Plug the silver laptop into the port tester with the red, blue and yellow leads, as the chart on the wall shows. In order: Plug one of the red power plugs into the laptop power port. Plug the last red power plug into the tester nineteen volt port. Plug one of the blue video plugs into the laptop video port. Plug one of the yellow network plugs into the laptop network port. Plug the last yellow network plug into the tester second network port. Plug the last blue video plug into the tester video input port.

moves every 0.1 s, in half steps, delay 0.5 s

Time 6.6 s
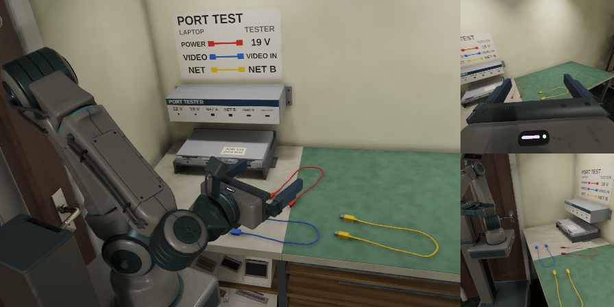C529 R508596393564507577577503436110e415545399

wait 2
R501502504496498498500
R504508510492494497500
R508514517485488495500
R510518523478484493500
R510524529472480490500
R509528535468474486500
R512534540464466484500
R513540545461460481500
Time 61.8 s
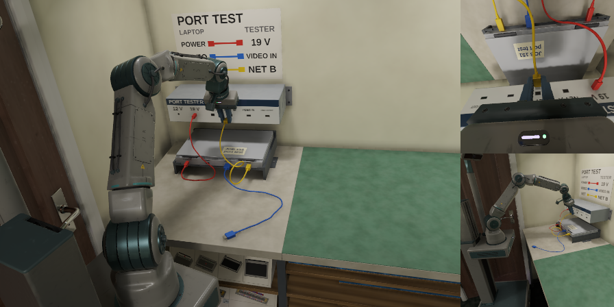C529 R483645563508593535404499527015e435569469

R506500519503500500500
R507500520504500499500
R507500523506500497500
R509500525
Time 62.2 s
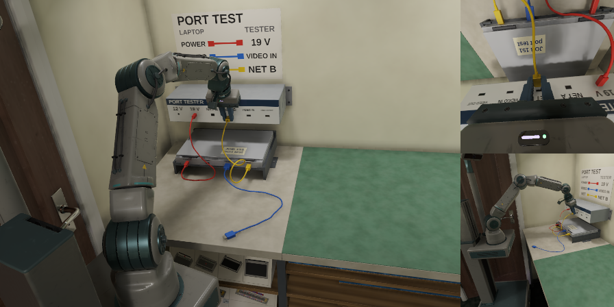C529 R485645568509593536404499527014e437573472

R509500525506500497500
hold
hold
hold
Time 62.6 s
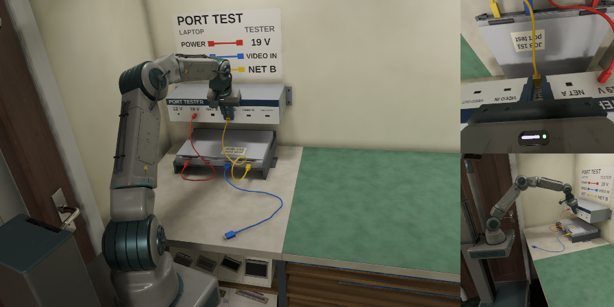C529 R485645570509593536404499526014e438575474

hold
hold
hold
hold
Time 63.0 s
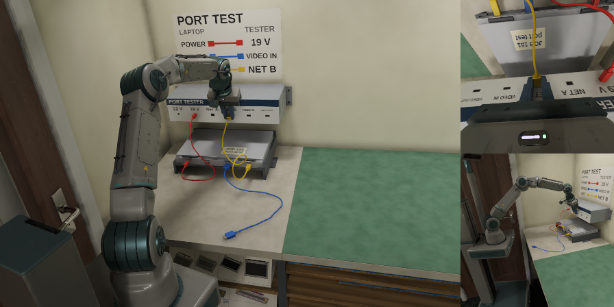C529 R485645571509593536404499526014e438576475

hold
hold
hold
hold
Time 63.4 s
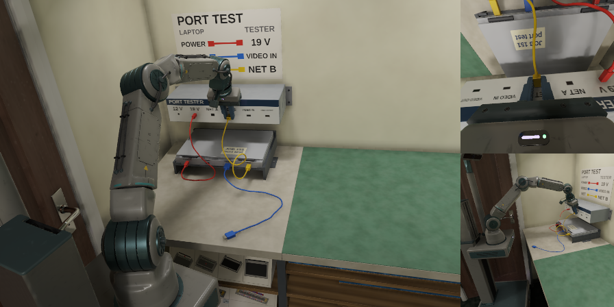C529 R486645571509593536404499526014e438576475

hold
hold
hold
hold
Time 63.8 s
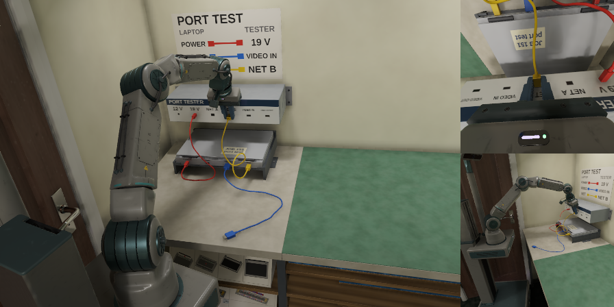C529 R486645571509593536404499526014e438576475

hold
hold
R505502512509500498500
R504502507511500498500
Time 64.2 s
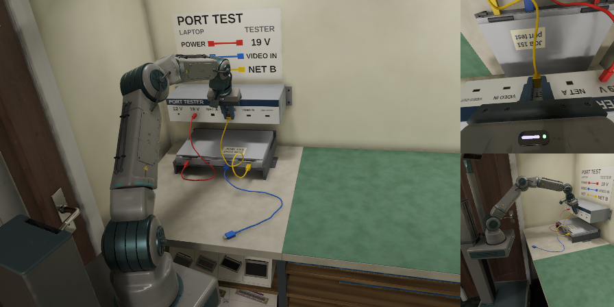C529 R486645571509593536404499526014e438576475

hold
R504502510509500498500
R506502516509502498500
R507502520
R507502520509500498500
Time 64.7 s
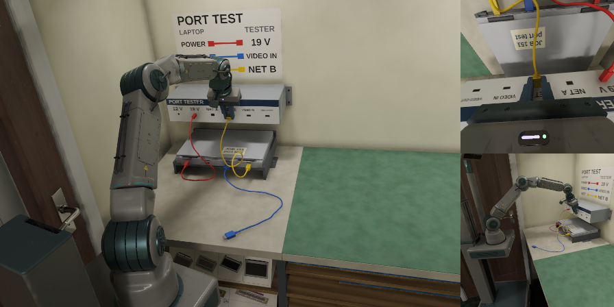C529 R486645571510592537404499526014e438574474

hold
hold
R506502516503500500500
R506500513499500501500
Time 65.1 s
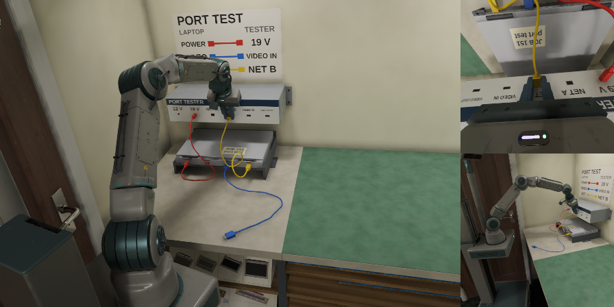C529 R486645571510591539404499527014e438574474

R505498509494500503500
R503498503491502502500
R504498504493502501500
R504500507499500499500
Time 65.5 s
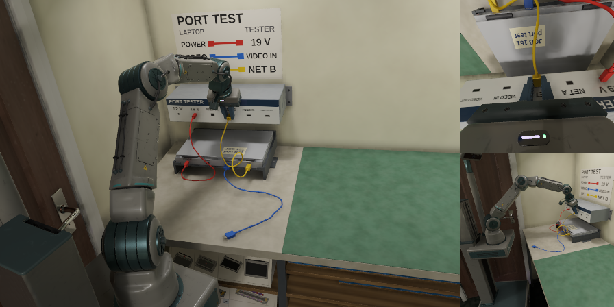C529 R486645571510591540404499526014e438575474

R506500513
R506500519504500499500
R507500520
hold
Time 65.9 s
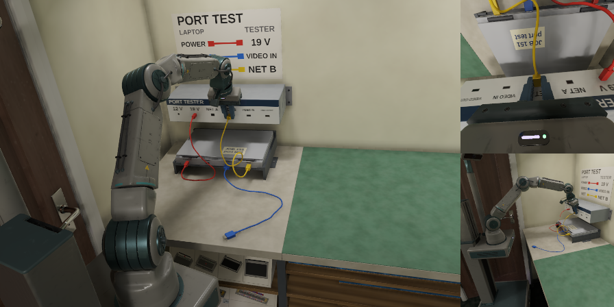C529 R486645572508594534404499527014e439577476

hold
R506500513
R504500507503500497500
R503500500
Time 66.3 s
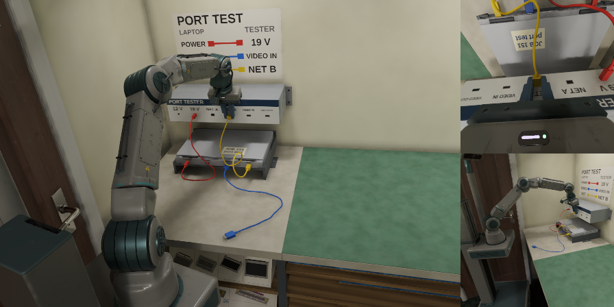C529 R486645572508594533404499527014e440578477

R502500496500500500500
R500500494
hold
hold
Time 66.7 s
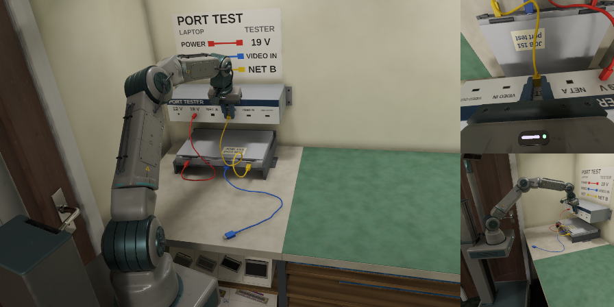C529 R486645572508594533404498526014e439578476

R502500496497502500526
hold
hold
hold
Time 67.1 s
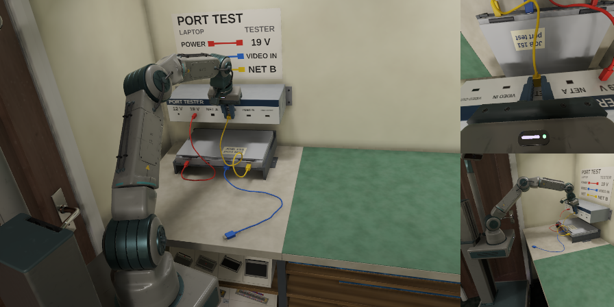C529 R486645572508594533404499526014e439576475

hold
hold
R497490494
R496478487
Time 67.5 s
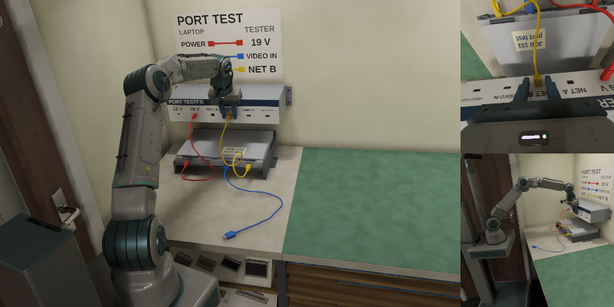C529 R486645571508594532404499527040e439577476

R493458471e484470474
R493446456501496499500e482456459
R491460427501482499500e489438434
R493486402500466500500e503432419
R494508398500452500500
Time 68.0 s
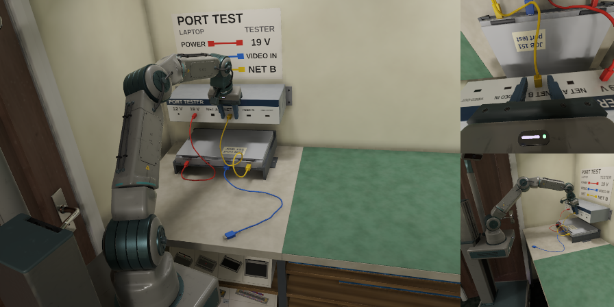C529 R486644570508594532404499527040e439575474

R495518408500444500500
R495524416500440500500
R496524418500440500500
R495522416500440500500
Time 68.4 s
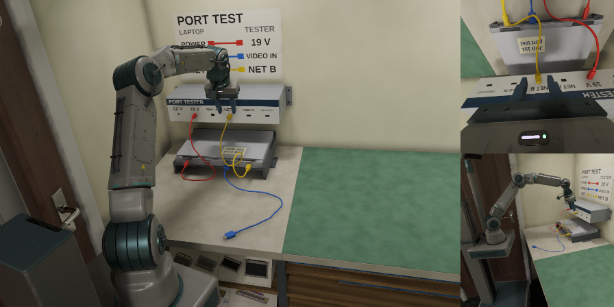C529 R484636559506594534402499519040e437564462

R495522416499440501500
R496524415499440501500
R498524413500440500500
R498524413500440500500
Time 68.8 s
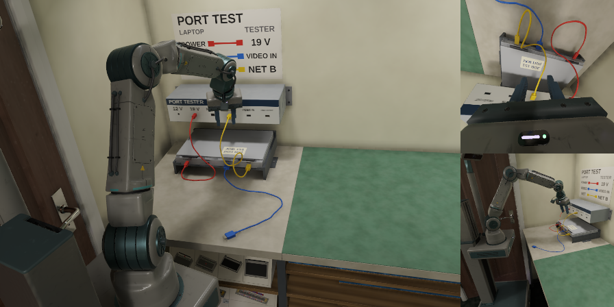C529 R483640540492594534402500479040e442556449

R496522415500440500500
R496524415500438500500
R498522413500438500500
R499522412499440501500e505496488
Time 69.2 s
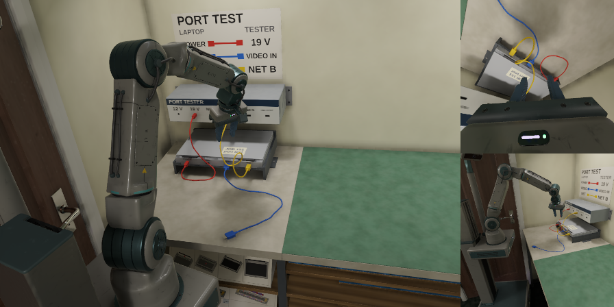C529 R482645522479594528420499441040e447552441

R499524412499440501500e502496490
R498524413500440500500
R501524411500440500500
R502526412499440501500
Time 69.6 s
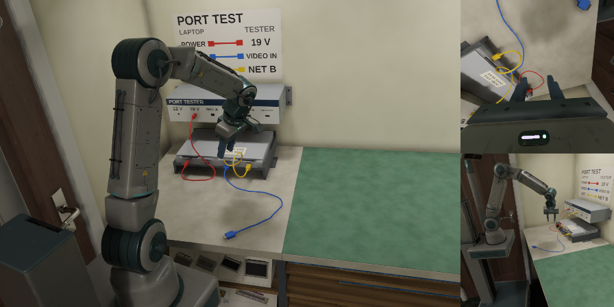C529 R481649504469594517453500412040e449551436

R502532415499440501500
R501548424500442500500
R501564432500444500500
R502574455500456500500
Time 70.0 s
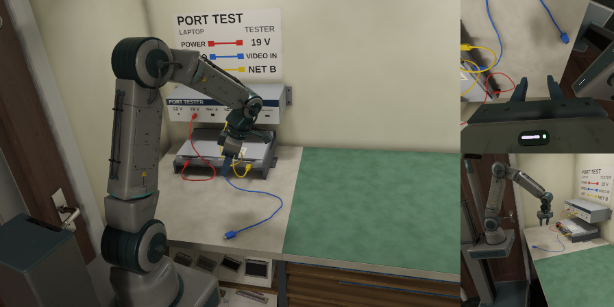C529 R480654486465594502494500400040e450550433

R501576477500472500500
R500560492499488499500e532518527
R500538497499496499500e526514514
R501516499
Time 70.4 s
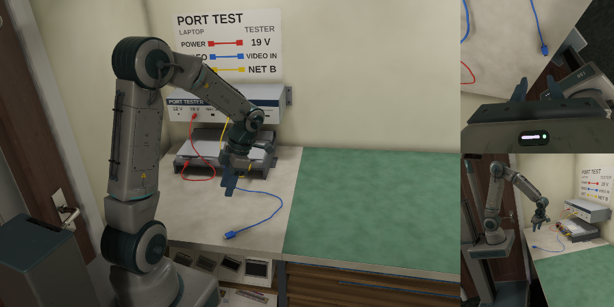C529 R480663469466593488535500406040e452550432

hold
hold
hold
R500512500500502500500
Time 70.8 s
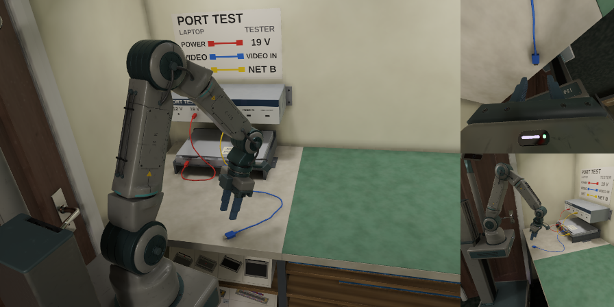C529 R480675465469593481551500414040e457553438

R499526501500506500500e527510506
R500548503500510500500e545520508
R501562501500514500500e557528513
R501562501500510500500e556530514
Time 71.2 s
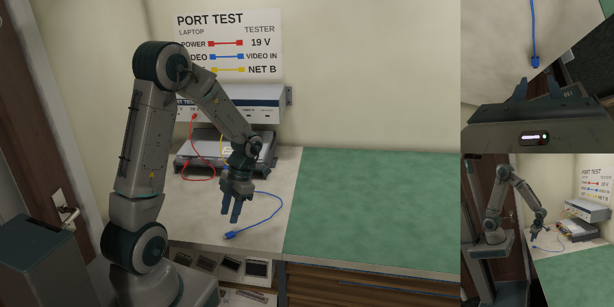C529 R481677465469593481551499414040e458554438

R499550501e548526511
R500536500e535520506
R500522500e523514501
R500510500e511506501
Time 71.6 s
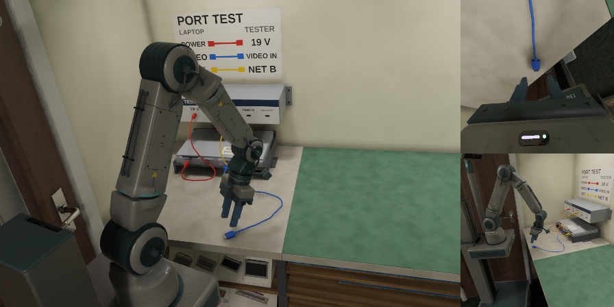C529 R480685465468593482547499412040e466558441

R500504500e503502500
hold
hold
R500504500500500500460
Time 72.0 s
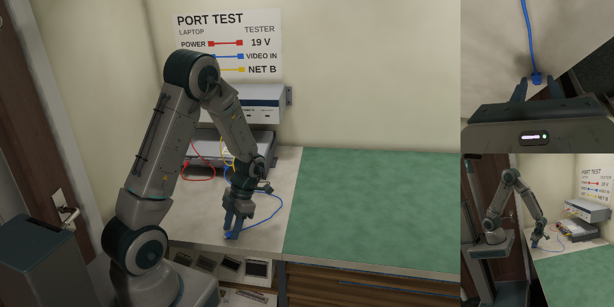C529 R480694465468593483544499410040e474562442

hold
hold
hold
R499502501
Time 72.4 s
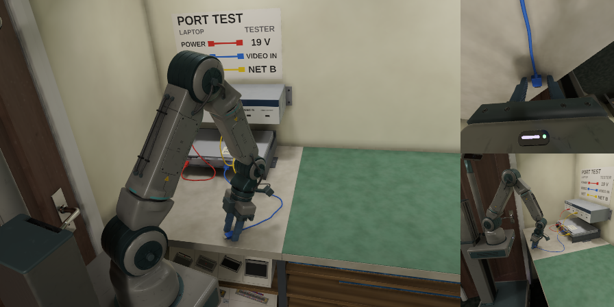C529 R480695465468593484544500410040e474562442

R499492501
R499478501e494488481
R499450501500504500500e484474464
R500428503500512500500
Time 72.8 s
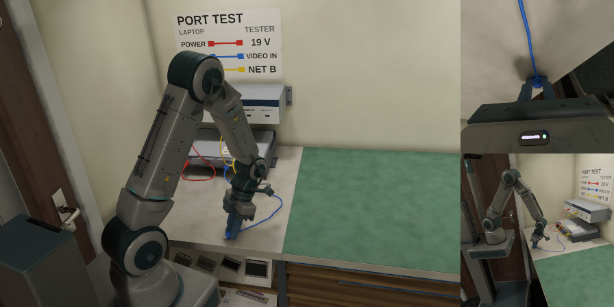C529 R481695465468593484544500410020e474562442

R501412516500530500500
R501408531499546501500
R505416544499556501500
R505428557501558501500
R506440567501560501500
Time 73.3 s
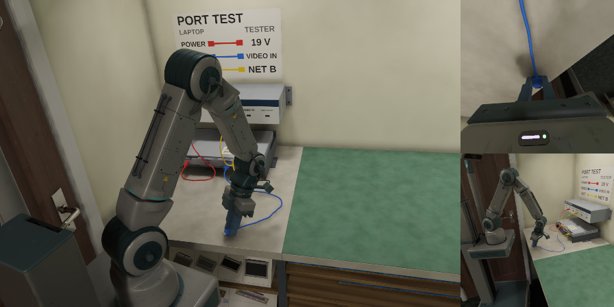C529 R480688465468593485542500409020e470557435

R507448574500560500500
R509454576499560501500
R508454578500558500500
R511456579501560501500
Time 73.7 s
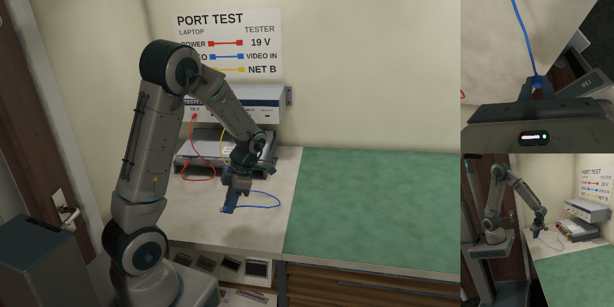C529 R481670472464593495511499401020e461551428

R511456579501560499500
R514460579500560500500
R515462580500560500500
R517466582500560500500
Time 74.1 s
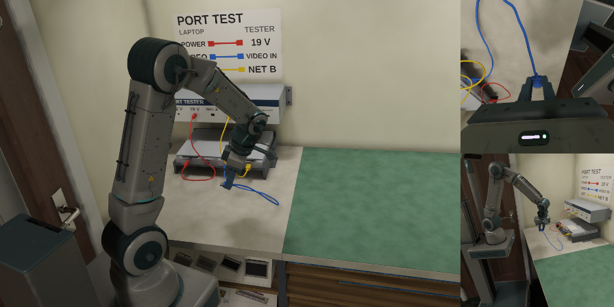C529 R483659487465593510468499405020e458550428

R517466582501560499500
R517468582501560499500
R520472582501560501500
R521478583501560501500
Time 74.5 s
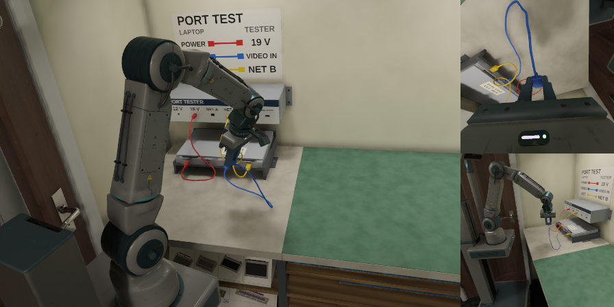C529 R485650504473593524432499427020e456550430

R522480582500560500500
R522484582500558500500
R524488583501556499500
R524500581501548499500
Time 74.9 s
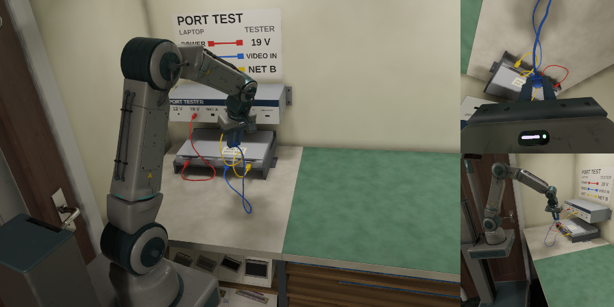C529 R489644521486593533407499462020e454552435

R520508576500536500500
R519518569500522500500
R519524563500512500500
R513522547
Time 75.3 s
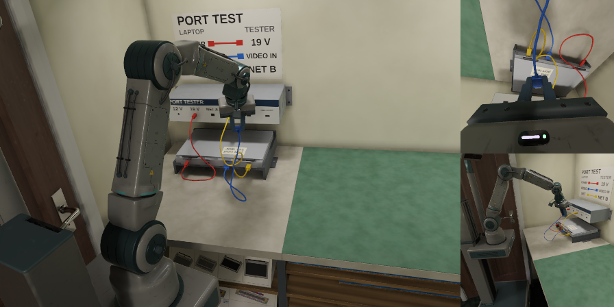C529 R494640538500593536400499503020e452556446

R508516530
R504506513
R503502503
hold
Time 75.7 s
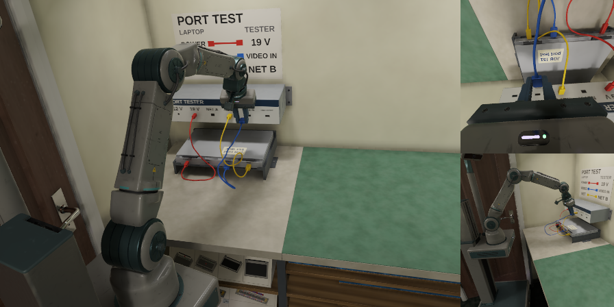C529 R498642553508593535403499526020e453565460

hold
hold
hold
R504500507501500499500
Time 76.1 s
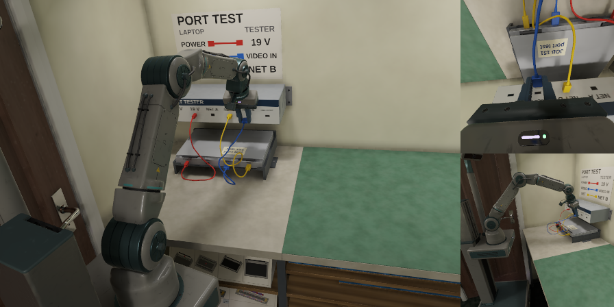C529 R500645559509593535404499527020e455568463

R508500517
R509500519503500500500
R508502517
R505500514
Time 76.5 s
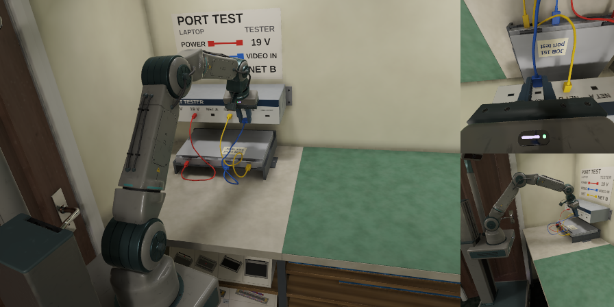C529 R500645559509593535404499527020e455568463

R503500516501500499500
R505500517
R505500517504500499500
R506498519
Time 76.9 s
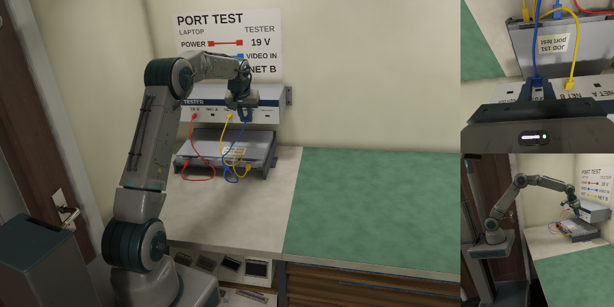C529 R501645562509593536404499527020e456570465

R506498522506500497500
R506498522506500497500
hold
hold
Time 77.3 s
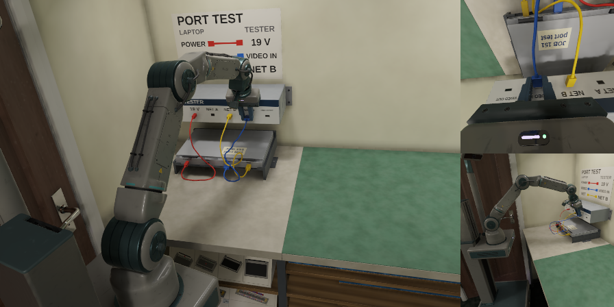C529 R502645565509593536404499527020e457572467

hold
R505500509
R504500504504500499500
R501500499501500499500
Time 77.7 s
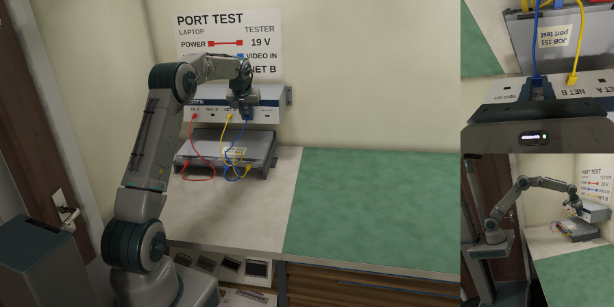C529 R502645566510592537404499527019e457573468

R502500496500500500500
R500500494
hold
hold
R500500497499500501530
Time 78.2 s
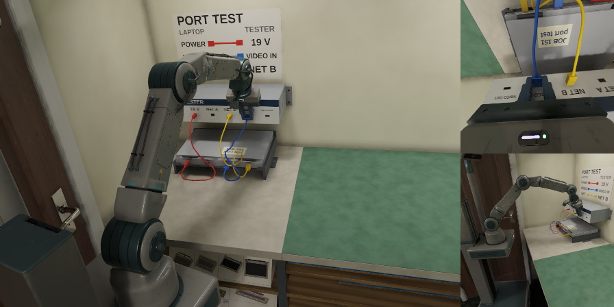C529 R502645566510592537404499527019e457573468

hold
hold
R499500499
hold
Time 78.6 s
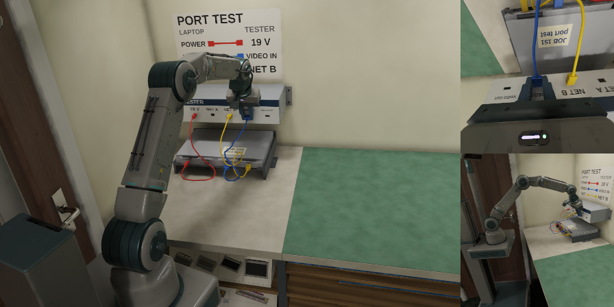C529 R502645566510592538404499527019e457572467

hold
hold
R497490494
R496478487
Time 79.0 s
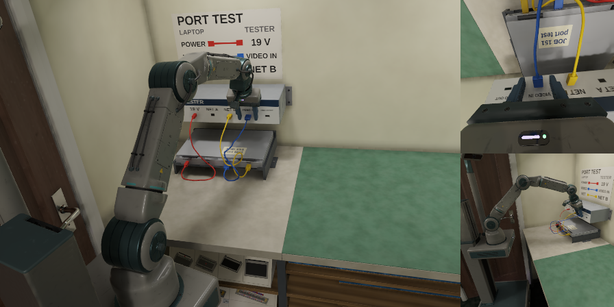C529 R502645566509592537404499527049e457572467

R494456473
R491442460
R485438438
R478444418
R474454405e461438417
R473464401499500499500
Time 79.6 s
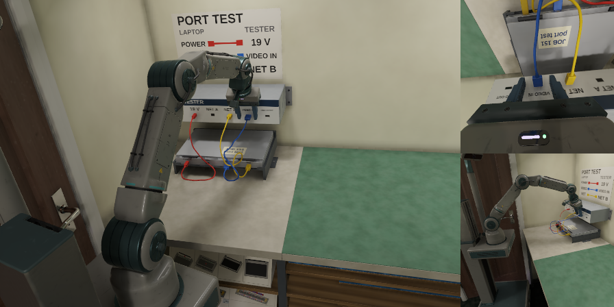C529 R502642564509592537404499527049e456569464

R475472409
R480478421
R487484444
R491490465
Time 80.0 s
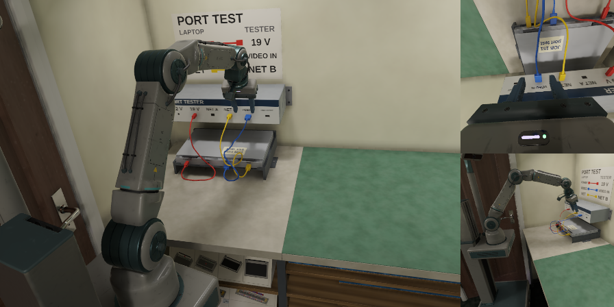C529 R498631550509592538404499527049e450557450

R495496486
hold
hold
R500500500
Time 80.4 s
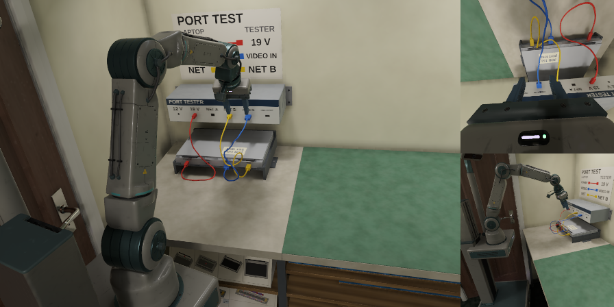C529 R493625532510592538404499527049e445550435

hold
hold
hold
hold
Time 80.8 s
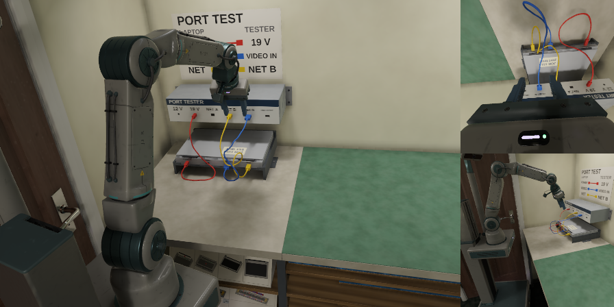C529 R492624529510592537404499527049e444549433

hold
hold
hold
hold
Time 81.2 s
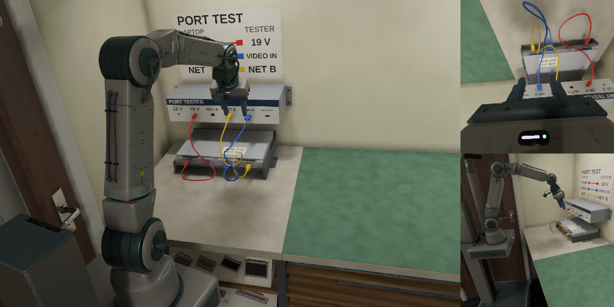C529 R492624529510592537404499527049e444549433

hold
hold
hold
hold
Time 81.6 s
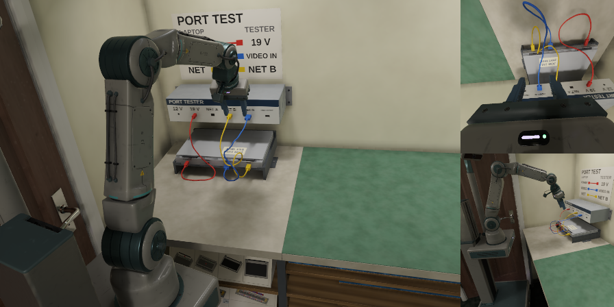C529 R492624529510592537404499527049e444549433

done
